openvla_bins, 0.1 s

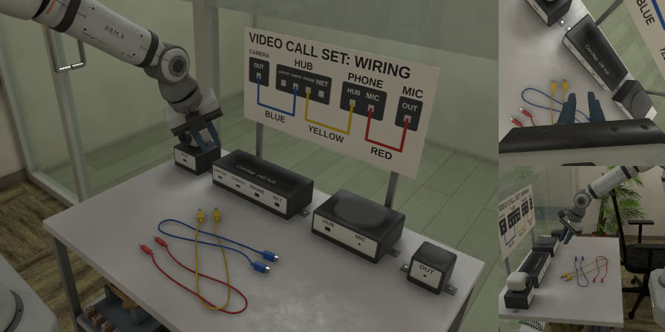R -86 -49 1001, 32 65 69, 92 -40 -4, 20. Base. Camera 668, 1 -86 -50

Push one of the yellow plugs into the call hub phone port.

128 136 132 128 128 128 47 128 128 128
